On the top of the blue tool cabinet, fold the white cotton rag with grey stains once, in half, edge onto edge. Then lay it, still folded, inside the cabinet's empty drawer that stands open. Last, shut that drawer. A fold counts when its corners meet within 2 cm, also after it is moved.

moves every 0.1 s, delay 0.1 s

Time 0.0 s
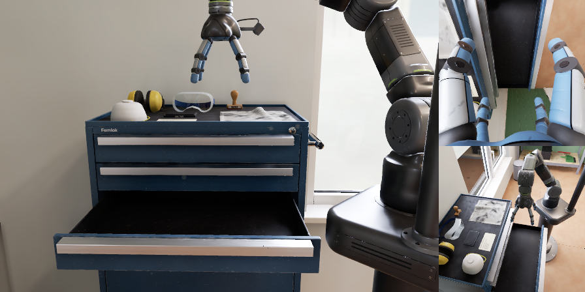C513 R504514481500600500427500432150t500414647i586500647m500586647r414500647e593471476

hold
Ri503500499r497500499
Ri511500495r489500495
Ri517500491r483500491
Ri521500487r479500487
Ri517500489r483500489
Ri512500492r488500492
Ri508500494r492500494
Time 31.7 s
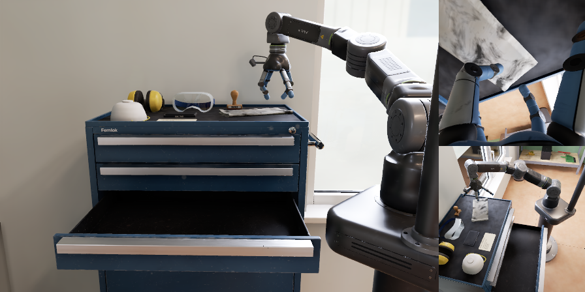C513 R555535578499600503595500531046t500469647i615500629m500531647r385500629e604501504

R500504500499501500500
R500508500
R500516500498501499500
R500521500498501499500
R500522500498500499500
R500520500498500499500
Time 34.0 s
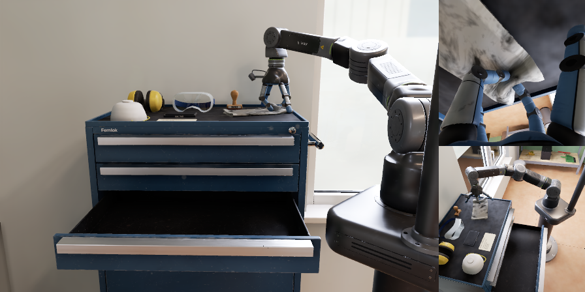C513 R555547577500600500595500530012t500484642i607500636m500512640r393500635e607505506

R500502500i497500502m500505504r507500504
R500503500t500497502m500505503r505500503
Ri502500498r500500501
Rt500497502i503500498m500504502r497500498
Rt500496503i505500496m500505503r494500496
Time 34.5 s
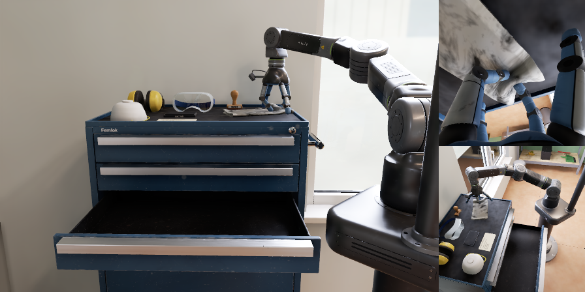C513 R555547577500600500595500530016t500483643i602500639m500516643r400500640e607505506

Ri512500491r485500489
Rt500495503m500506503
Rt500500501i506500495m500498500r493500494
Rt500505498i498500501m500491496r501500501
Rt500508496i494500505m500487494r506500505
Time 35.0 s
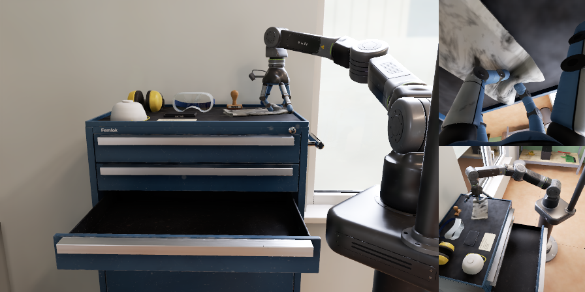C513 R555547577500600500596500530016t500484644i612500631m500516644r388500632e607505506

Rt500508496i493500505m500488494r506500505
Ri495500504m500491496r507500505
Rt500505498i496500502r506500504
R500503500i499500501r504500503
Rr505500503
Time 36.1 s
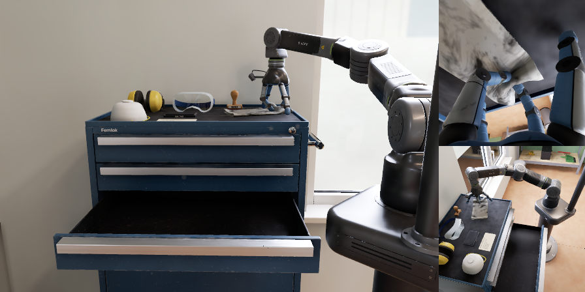C513 R555547577500600500595500530007t500488643i599500641m500510642r403500642e608505506

Rr502500501
Ri498500501r502500501
Ri497500501r502500501
R500499500
R501498499i497500501
R501494498i497500501r501500500
R502488495t500507497r501500500
R502478492r501500500
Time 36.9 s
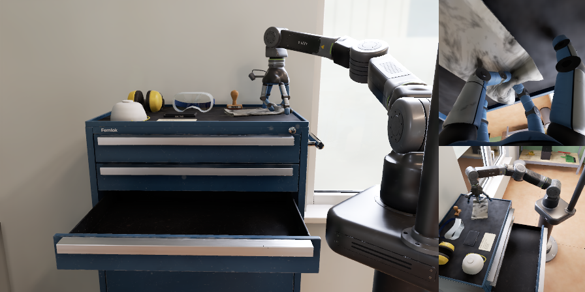C513 R555546577500600500595500530007t500488643i591500645m500510642r408500645e607505506

R502468489r502500500
R501460485m500489495
R500454481m500489494
R498449476500501500500e496472484
R498446473500503499500t500508496e494467480
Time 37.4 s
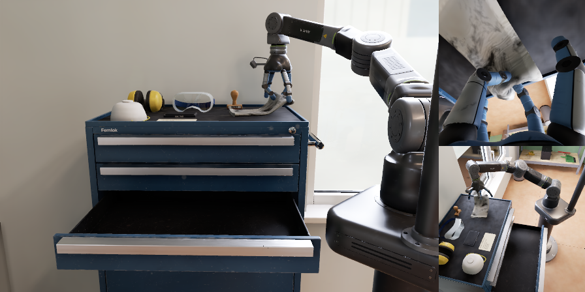C513 R555536573500600500596500530006t500488644i590500645m500510643r411500645e608499503

R497445470500506499500e494466477
R498445467500509500500m500489494e495466475
R498446464500513500500e497468474
R498447461500516500500e498470474
R498452462500518500500
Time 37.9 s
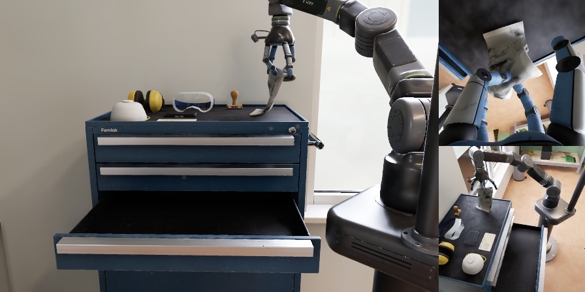C513 R554511560500600500598500521006t500488644i590500645m500510643r411500645e606485493

R499457465500517500500
R499466472500515500500e496482481
R499475479500511500500e494485483
R499484487499507500500e493489487
R500492493
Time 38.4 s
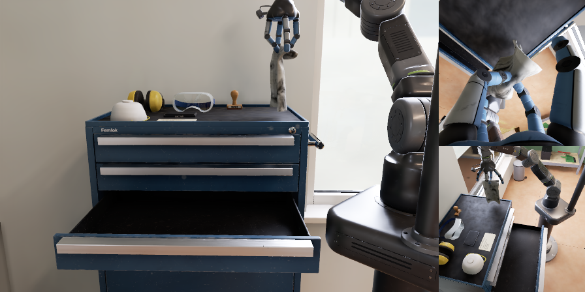C513 R554494546500600501600500498006t500488644i590500645m501510643r411500645e605476484

hold
hold
hold
hold
hold
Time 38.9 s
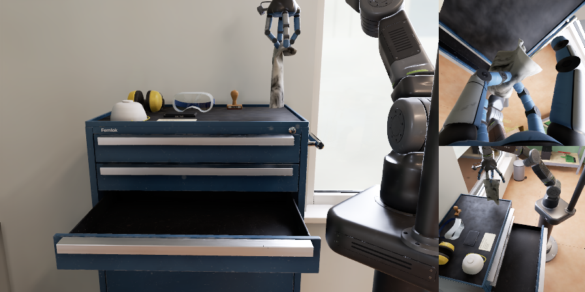C513 R554492544500600500600500495006t500488644i590500645m501510643r411500645e603474483

hold
R496500494
R491500486
R482500472
R473500459
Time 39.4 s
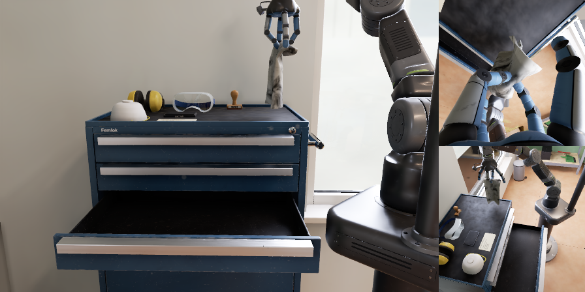C513 R553492543500600500600500495006t500488644i590500645m501510643r411500645e604474482

R465499446
R459500437
R456500431
R455501429
R454502429
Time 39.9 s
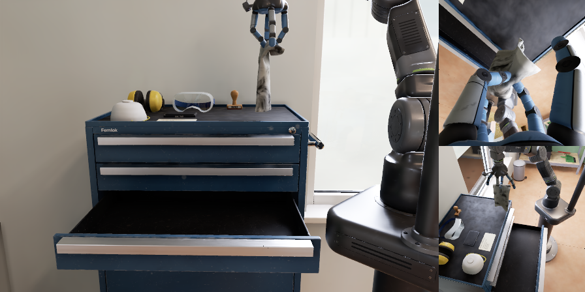C513 R538492521501600500600499495006t500488644i590500645m501510643r411500645e605467472

R453504432
R451510437
R449518444
R446528453
R444538461
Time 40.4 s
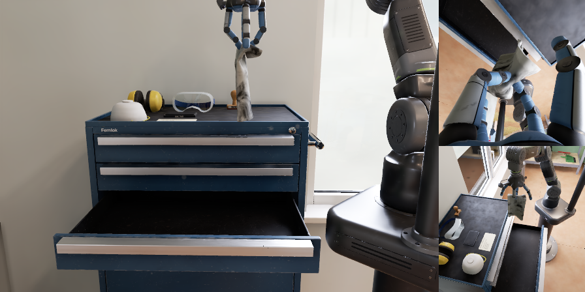C513 R518495494501600500600499495006t500488644i590500645m501510643r411500645e599464464

R441545468
R441550471
R442554475
R446558479
R452563486
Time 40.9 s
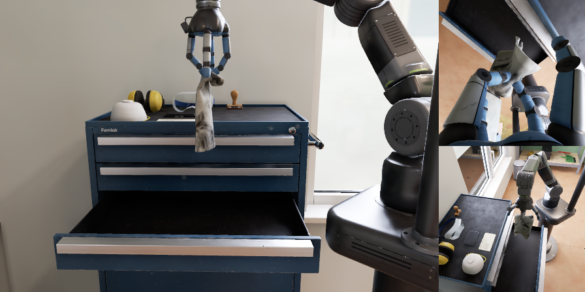C513 R497511481501600500600499495006t500488644i590500645m501510643r411500645e583470469

R457568491
R463572496
R467575499
R474574501
R481572501
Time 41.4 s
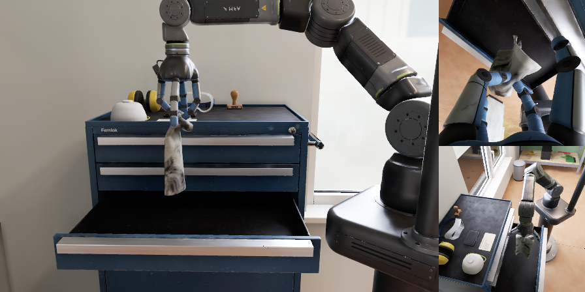C513 R477542476501600500600499495006t500488644i590500645m501510643r411500645e567482474

R493568501
R505563500
R519557499
R530551499
R538547499
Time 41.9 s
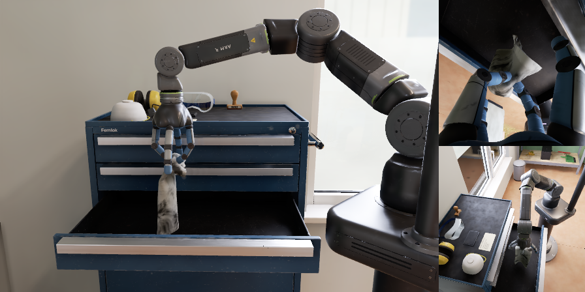C513 R474570476501600500600499495006t500488644i590500645m501510643r411500645e564490479

R543543499
R546542499
R548540499
R549539499500500500500
R550537499
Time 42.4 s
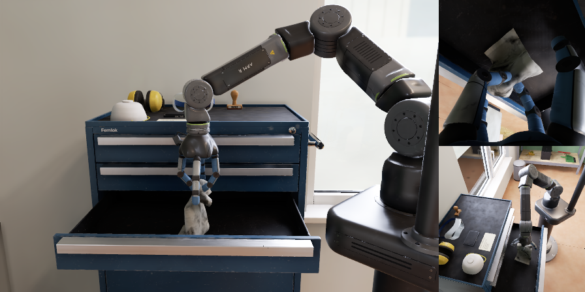C513 R489587476500600500600500495006t500488644i590500645m501510643r411500645e574486484

R550535499
R550533499
R550532498
R549532499
R545531499
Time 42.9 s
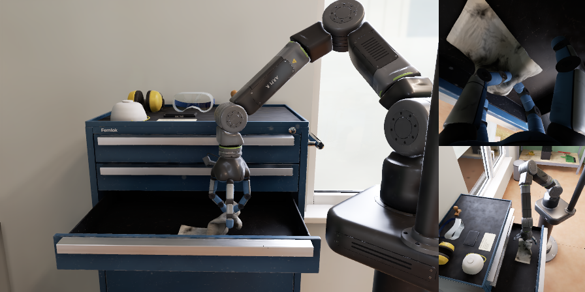C513 R512603475500600500600500495006t500488644i590500645m501510643r411500645e583483486

R539529499
R529526500
R521522500
R512517500
R507511500
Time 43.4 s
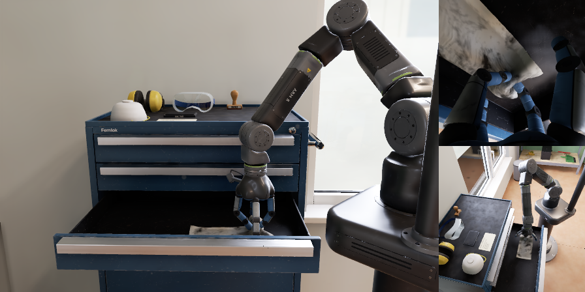C513 R527615475500600500600500495006t500488644i590500645m501510643r411500645e585482487

R503506501
hold
hold
hold
R500500502r499500500
R500499504t500502498i507500497m499495497r494500498
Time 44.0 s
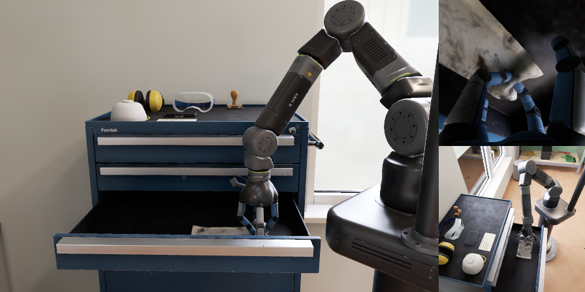C513 R529618475500600500600500495006t500488644i590500645m501510643r411500645e585483487

Rt500493501i514500492m499507501r486500493
Rt500487502i519500489m499515503r481500489
Rt500486503m499517504r484500489
R500499500t500491502i512500492r487500490
R500497500i508500494m500505501
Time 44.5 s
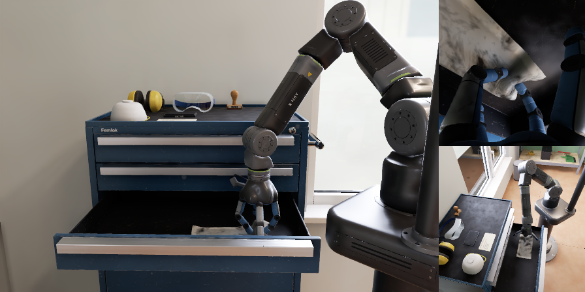C513 R529618476500600500600500495024t500479645i605500637m500519645r395500637e585483487

R500493500
R500487500
R499481500t500501500
R498473497
R496467493
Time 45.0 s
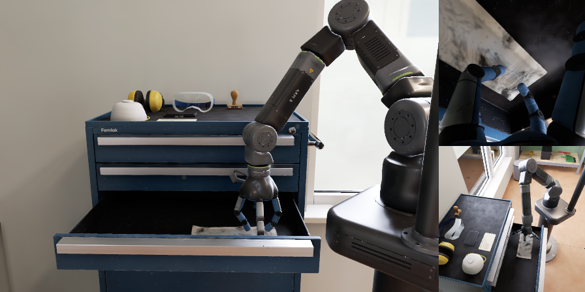C513 R529614476500600500600500495037t500473647i614500629m500526647r386500629e587481486

R492463486500502500500
R488461480500504500500
R481461472500509500500
R475462466500514500500
R468466461500520500500
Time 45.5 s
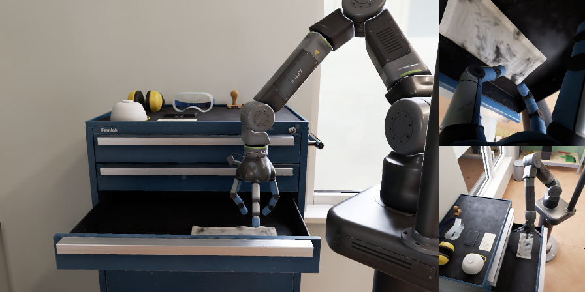C513 R525599470500600500600500491037t500474647i615500629m500526647r386500629e592474479

R464469459500524500500
R465474461499524500500
R469478466499522500500
R477484474500518500500
R483489481500513500500
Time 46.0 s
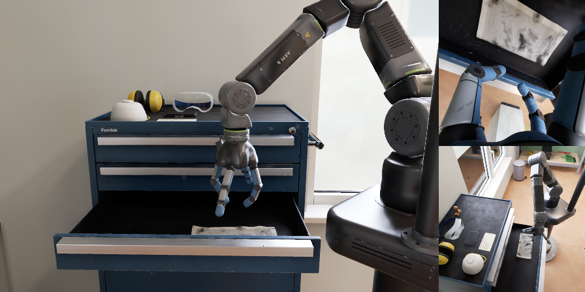C513 R512587455500600500592500461037t500474647i615500629m500526647r386500629e584470470

R491494489
hold
hold
hold
R497500498501503501500t500503500m500497500
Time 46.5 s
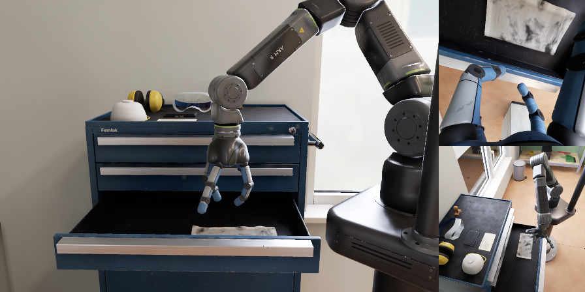C513 R508584450500600500587500451037t500474647i615500629m500526647r386500629e581470467

R494501495502507501500t500505500m500495500
R489502490504513502500t500505500m500495500
R485503485506518503500t500505500m500495500
R480504479508524505500t500505500m500495500
R477504475510528506500t500505500m500495500
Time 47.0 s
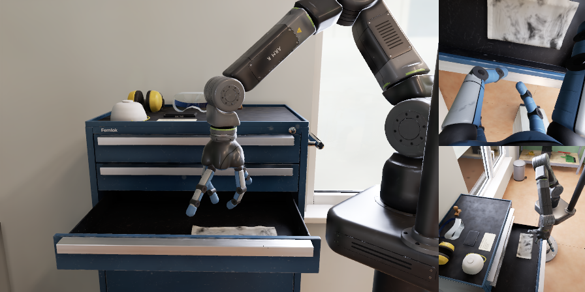C513 R505584447499600504580504441026t500479647i615500629m500522647r386500629e578469464

R475505473511530506500t500505500m500495500
R473505472511531506500t500505500m500494500
R473505472511532506500t500505500m500494500
R473505472511533507500t500506500m500494500
R473506472511532507500t500506500m500494500
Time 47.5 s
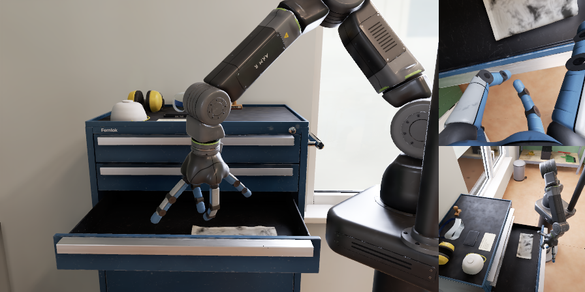C513 R493586436496598522544521413010t500488647i615500629m500513647r386500629e566472453

R474507473511531507500t500506500m500494500
R476513475510528506500t500505499m500494499
R480520478508524505500t500503499m500496498
R485532482506518504500t500507497i497500502m500490495r502500502
R490541487504512502500i494500505r506500505
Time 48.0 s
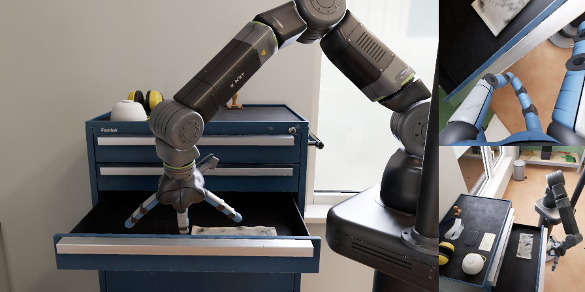C513 R483591426500593536504536407000t500494647i614500629m500507647r386500629e551481441

R494545495t500504498i494500505m500494497
R497543504501503501500i494500505r506500505
R500533516501501501500t500503498i494500505r506500505
R501522527502500501500i494500504r506500504
R502512539504500500500t500503498i497500502m500495497r503500502
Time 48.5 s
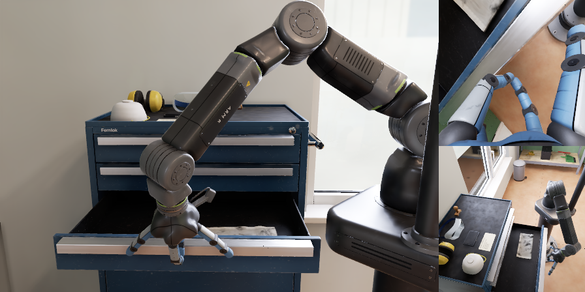C513 R481608426502592539496539408000t500495647i606500636m500507647r394500636e541492437

R502505546505500500500
R503504556507500499500t500500499i499500500r501500501
R503503559508500499500m500494497r501500501
R503503558509500499500
R503502558509500500500r500500499
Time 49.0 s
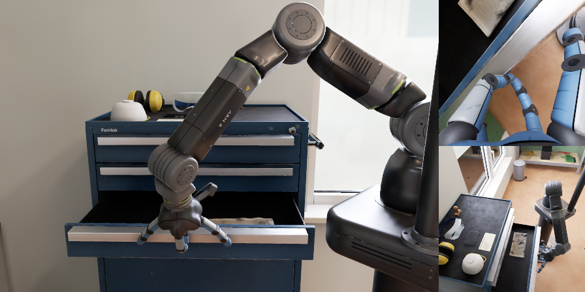C513 R482609446502588547496547412000t500496645i602500638m500508647r397500638e542491441

R504502559509500500500r499500499
R504501559509500499500t500501499r500500499
R504501558508500499500t500500499m500495497
R504501556507500499500
R503500553m500496498
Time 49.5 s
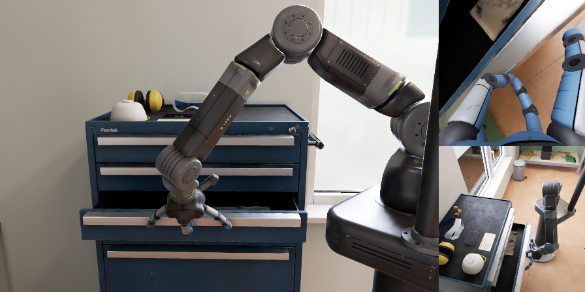C513 R483610469502582558496558418000t500496645i602500638m500508646r398500638e543492446

R503500551m500496498
R503499549
R503499548
R503499544r500500501
R503499539m500497498
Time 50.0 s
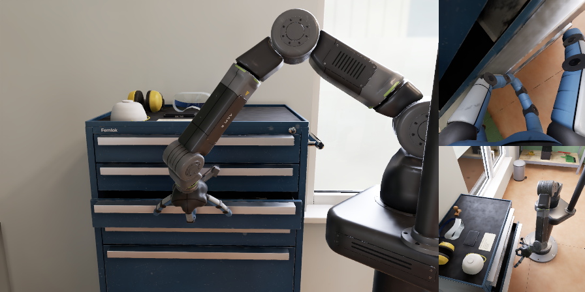C513 R484610488502580560497560420000t500496644i602500638m500508646r397500638e544492452

R503499531501500500500t500499500
R502499522
R501500513
hold
Rt500494502i512500491m500503501r488500491
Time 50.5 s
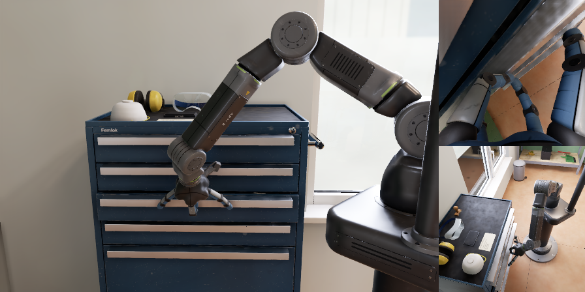C513 R485610498502580560497560420000t500495644i602500638m500508646r397500639e545493457

Rt500497502m500500501
hold
R500499501
Rt500499502i502500499m500498500
R500500503m500498500
R500500505t500499499i499500501m500494496r499500499
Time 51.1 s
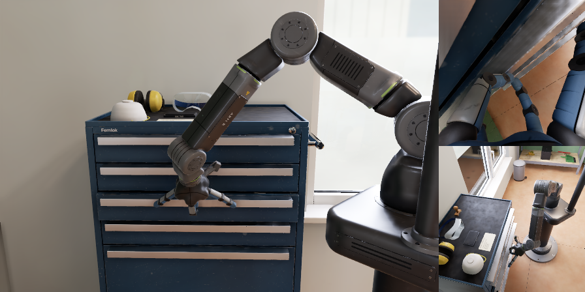C513 R485610499502580560497561420000t500495645i614500629m500509647r387500631e545493457

R500500507t500504496i495500504m500486491r502500502
R501500508t500508494i494500505m500480487r506500505
R501499509t500502499i494500505m500489494r509500507
R501499508t500497501i494500505m500497498r508500506
R500500507i494500505m500498499r504500503
